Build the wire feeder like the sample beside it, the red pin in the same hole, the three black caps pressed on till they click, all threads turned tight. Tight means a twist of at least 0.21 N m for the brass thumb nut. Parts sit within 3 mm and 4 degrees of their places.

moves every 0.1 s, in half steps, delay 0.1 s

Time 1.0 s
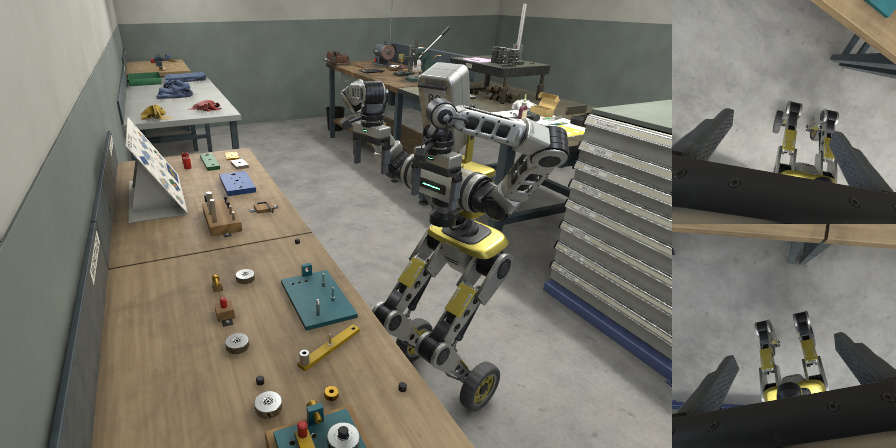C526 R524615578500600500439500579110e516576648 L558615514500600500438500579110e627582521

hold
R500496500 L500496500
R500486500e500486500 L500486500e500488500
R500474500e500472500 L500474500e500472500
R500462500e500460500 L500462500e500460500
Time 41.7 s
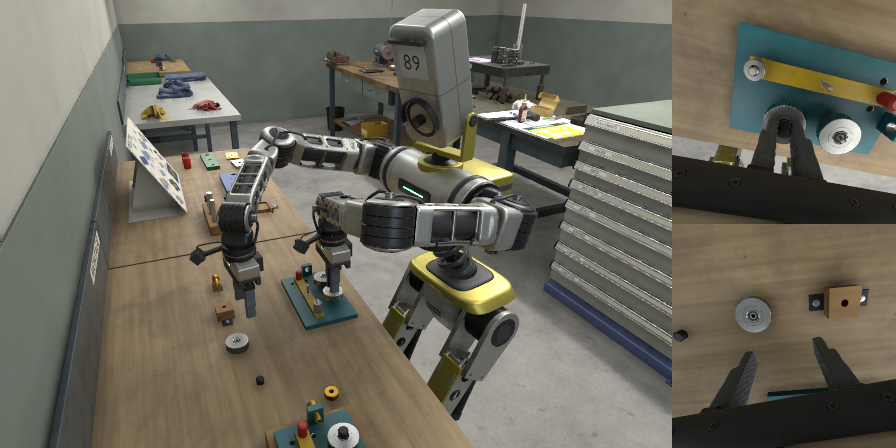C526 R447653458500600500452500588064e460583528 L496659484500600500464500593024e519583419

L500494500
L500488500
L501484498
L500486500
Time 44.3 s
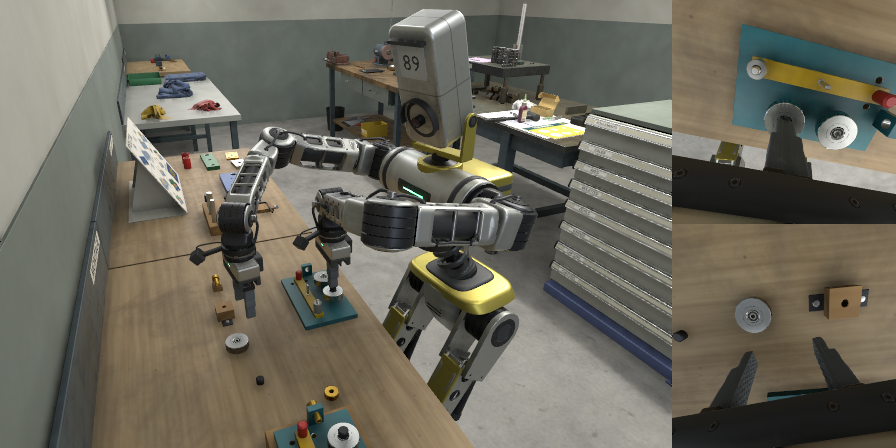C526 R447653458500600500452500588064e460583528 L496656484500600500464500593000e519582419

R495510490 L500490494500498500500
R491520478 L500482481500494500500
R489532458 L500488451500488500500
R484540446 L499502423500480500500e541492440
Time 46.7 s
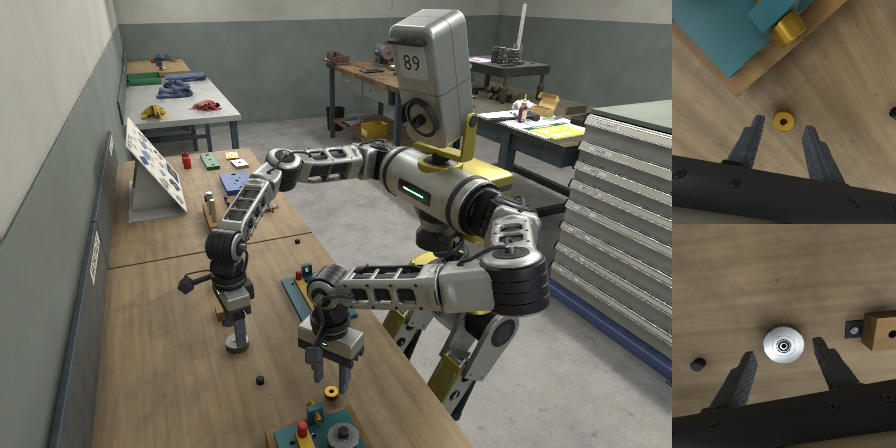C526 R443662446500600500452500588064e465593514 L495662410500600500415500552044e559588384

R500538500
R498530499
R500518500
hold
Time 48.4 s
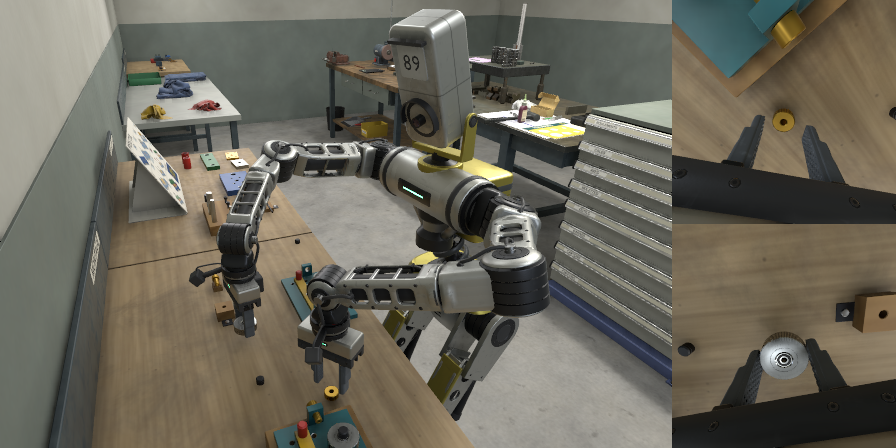C526 R451659455499600500452500588049e460585527 L495662410500600500415500552044e559588384

R575482583
R577484583
R575484583
R572484581
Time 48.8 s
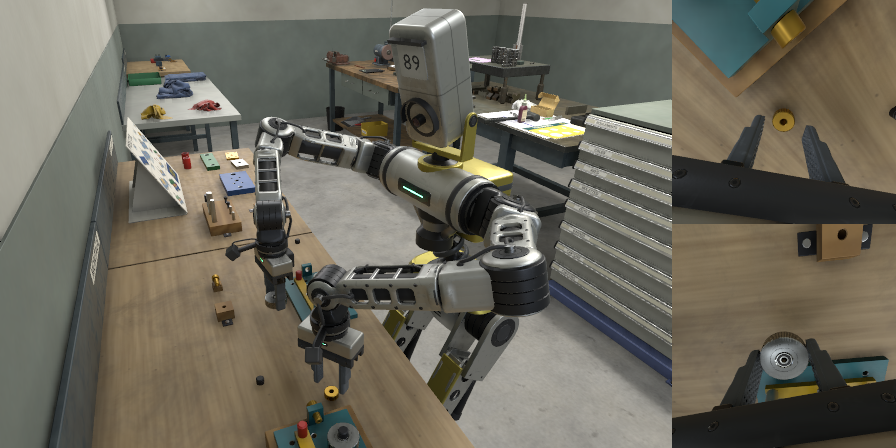C526 R465656470499600500452500588049e459579539 L495662410500600500415500552044e559588384

R567484576
R552494558e505482540
R533508534
R516512516
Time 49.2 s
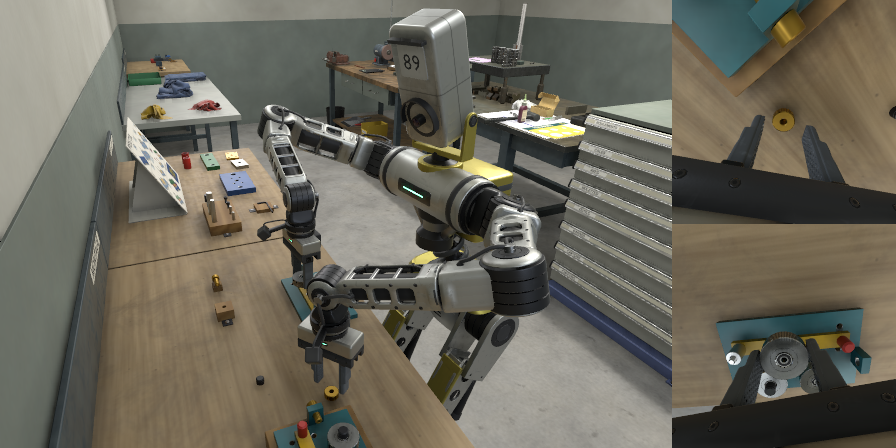C526 R479654486499600500452500588049e459574551 L495662410500600500415500552044e559588384

R504506506
hold
hold
hold
hold
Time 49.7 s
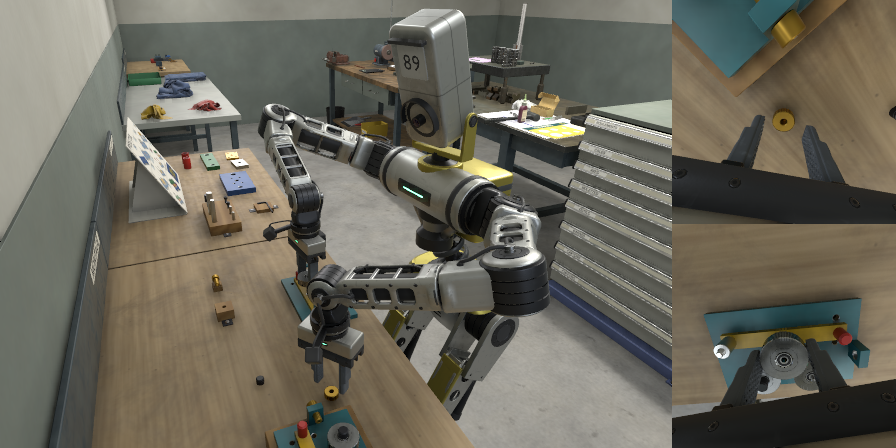C526 R480655488500600500452500588049e459574552 L495662410500600500415500552044e559588384

R500500500 L500502500
R499504497 L500506500
R499508497 L500510500
R499510497 L500512500
R500510500 L502512501
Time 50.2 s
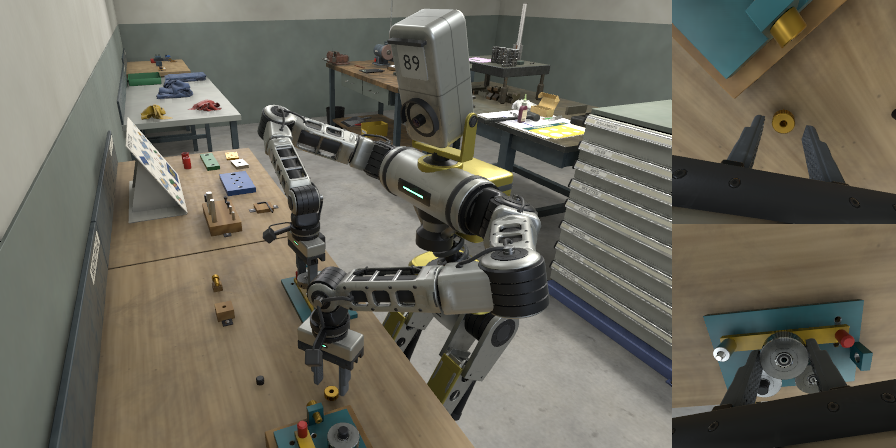C526 R480657487500600500452500588049e459575551 L495664410500600501415500552044e559589384

R500510500 L502512501
R500510500 L500510500
R500510500 L500510500
R500508500 L500512500
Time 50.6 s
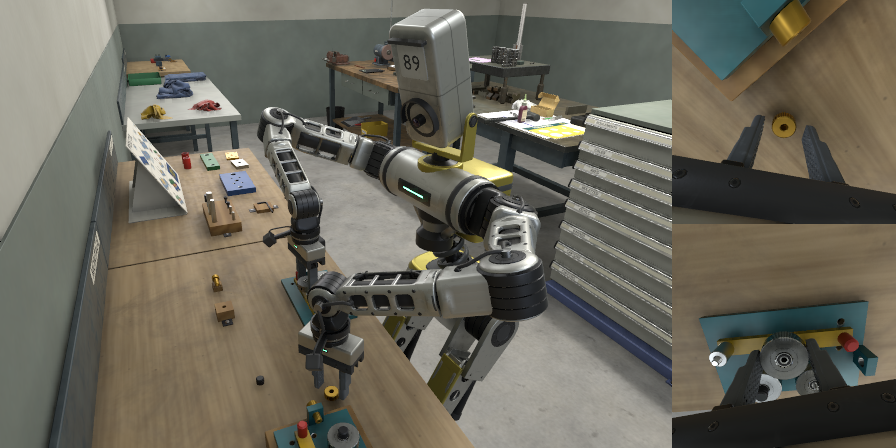C526 R480659487500600500452500588049e458577550 L495666410500600500415500552044e558590384

R500508500 L500512500
R500508500 L500510500
R500510500 L500510500
R500510500 L500508500
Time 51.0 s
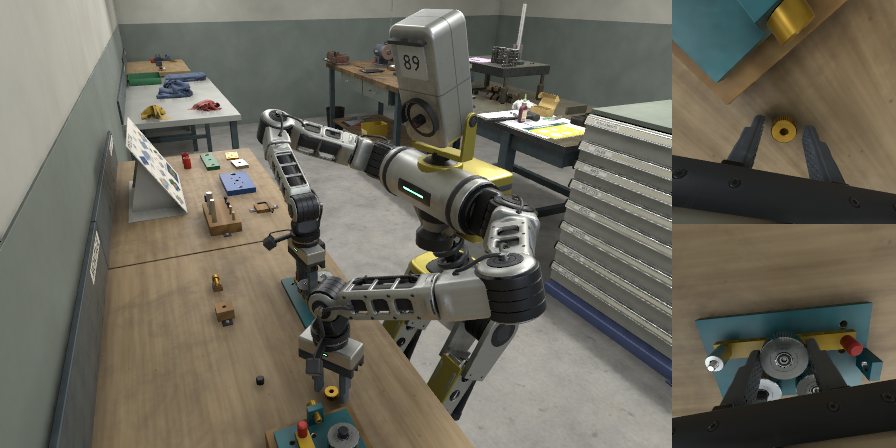C526 R480662487500600500452500588049e458578550 L495669410500600500415500552044e558591384

R500510500
R500508500
R500508500
R500506500
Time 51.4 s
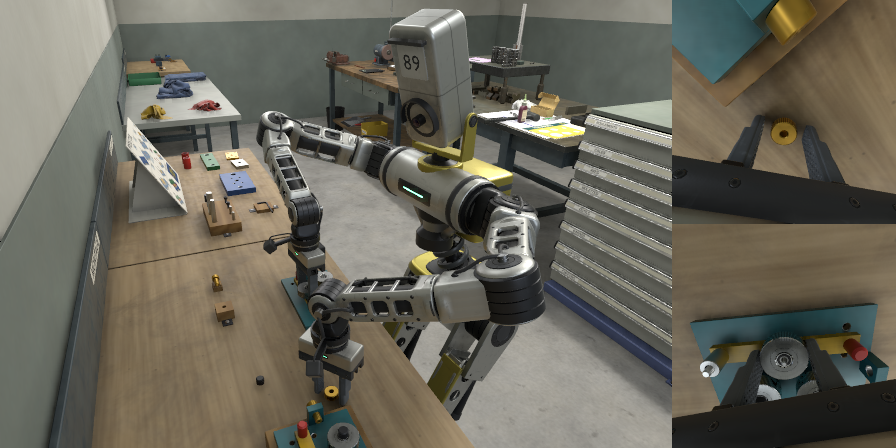C526 R480664487500600500452500588049e458579549 L495669410500600500415500552044e558591384

hold
hold
R500498500
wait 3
R500500500500500500510 L500500500498500499460
R500500500500500500508 L500500500498500499460
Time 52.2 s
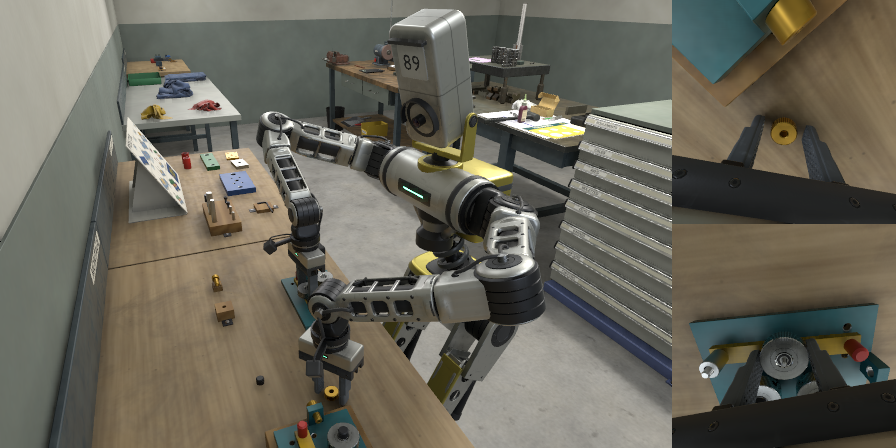C526 R480664487500600500452500588049e458579549 L495669410500600500415500552044e558591384

L500500500500500500460
L500500500500500500490
R500496500 L500494500500500500490
R500482500 L499482502500500500490
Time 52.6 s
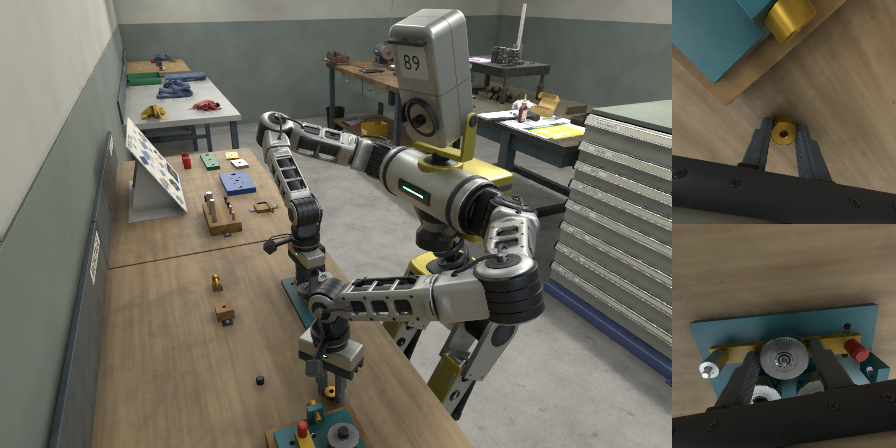C526 R480664487500600500452500588057e458579549 L495669410500600500415500552027e558591384

R490464503501506498500 L499466510499498502500
R471450511501522498500 L495452532500494500500
R447452520500542500500 L493450559500488500500
R423476529500562500500 L489462583500484500500
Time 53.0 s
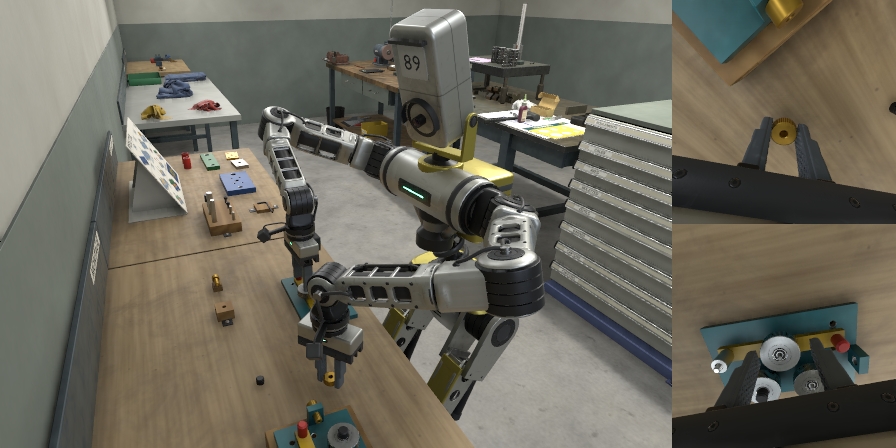C526 R474654489500600500467500594057e459576556 L494660417500600500412500548027e556587385

R407498532500574500477e504502544 L489476595500482500500e448476529
R400510534502578501500e502506537 L486484603500482500500e439476536
R402510534502578501500e502510530 L486484603500482500500e438480540
R404514535500576500500e500512525 L489484602502480501500e440486545
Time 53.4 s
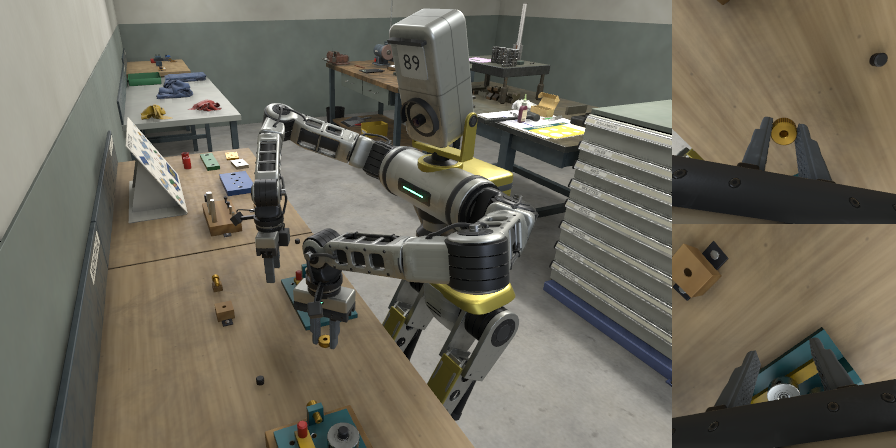C526 R453655496501600500522499598057e459577564 L491656438500600499407500536027e544582393

R402512534499576502500 L487484601502480501500e441482550
R402512534501578503500 L487484601502480501500
R402512534502576501500 L486484599500482500500
R402510532500574500500e493528502 L489486589500484500500
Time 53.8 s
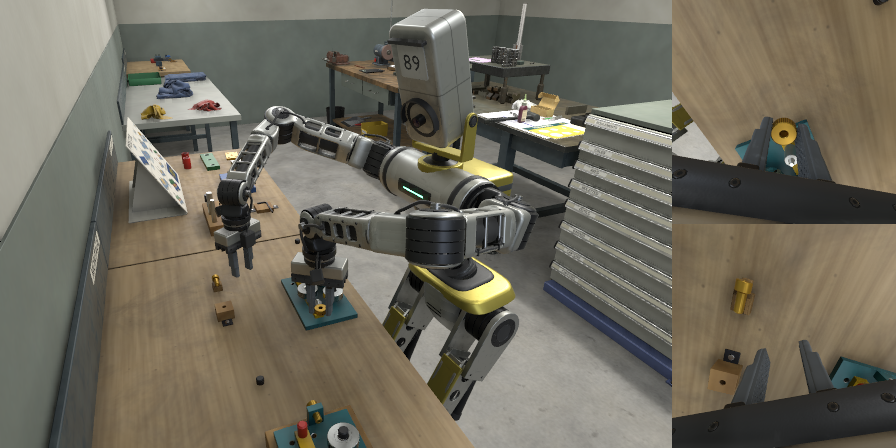C526 R435657502501600500566499575034e459579566 L489653457500600500403500524027e534580401

R412510529499568502500e492532499 L493492571500486500500
R435508522499552502500e495520496 L493504544502490501500
R461504514499532502500 L497512520
R484502505 L500510506
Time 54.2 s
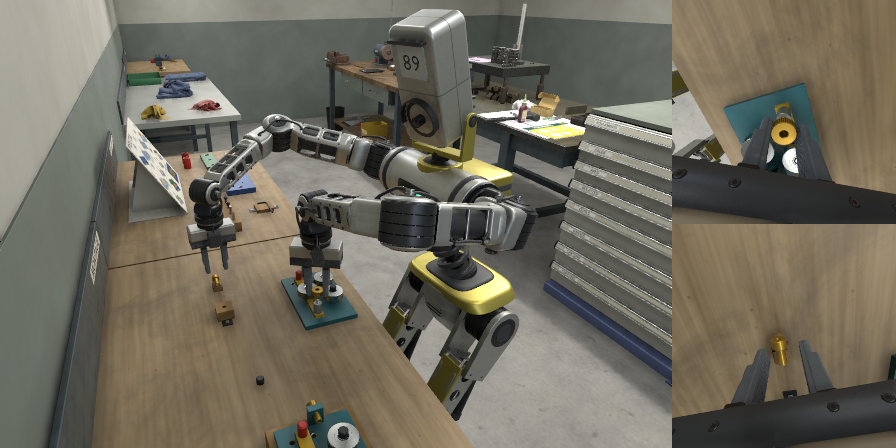C526 R419659508501600499592500539034e458584566 L487652470500600500401500515027e525578411

R496500501
hold
R500500500502500501500
hold
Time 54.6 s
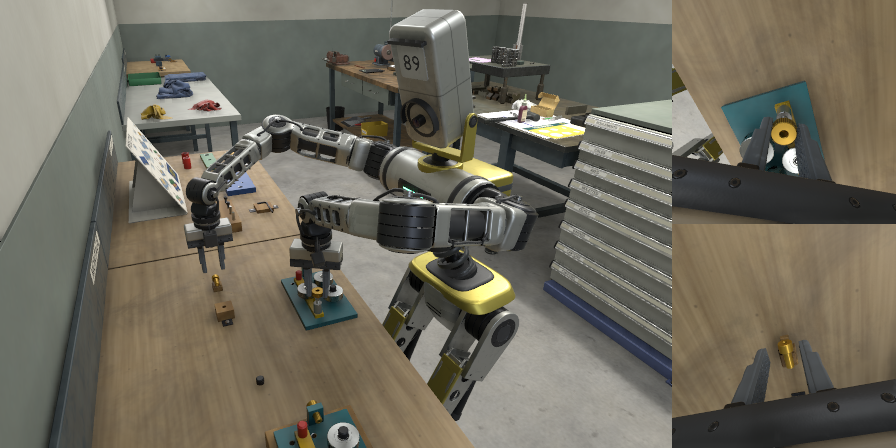C526 R418659508500600500593500537034e458585565 L487653470500600500401500515027e525579412

R500500500500500500500
R500500500 L501502498
R500504500 L499504497
R500510500 L499508497
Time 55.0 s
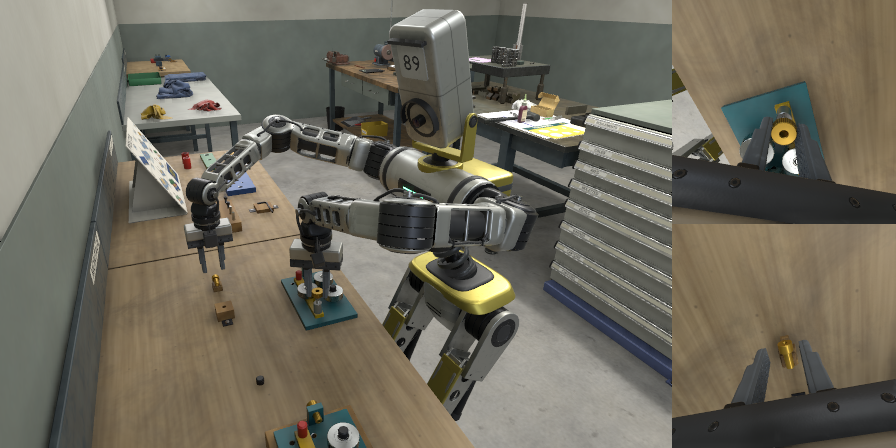C526 R417659508500600500593500537034e458585565 L487654470500600500401500515027e525579411

R500512500500502500500 L498510499
R500510500 L500512500
R502510501 L502510501
R502510501 L502508501
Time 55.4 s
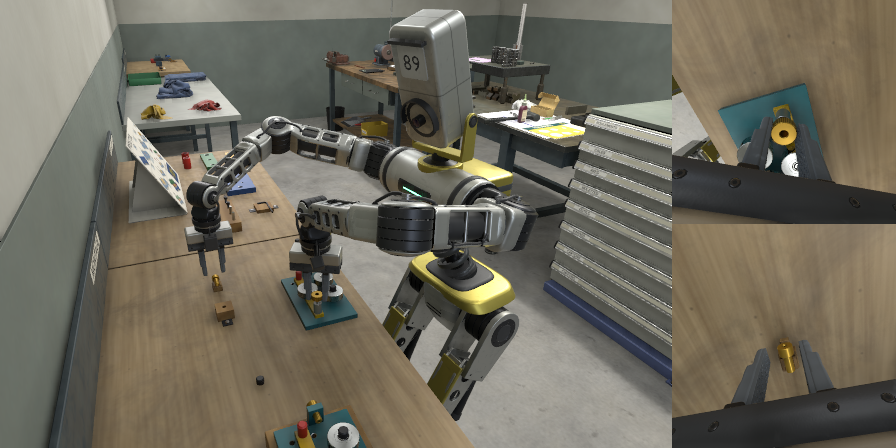C526 R418662508500600500593500536034e457586565 L487656470500600500401500515027e524581411

R500512500
R500512500
R500512500
R500510500
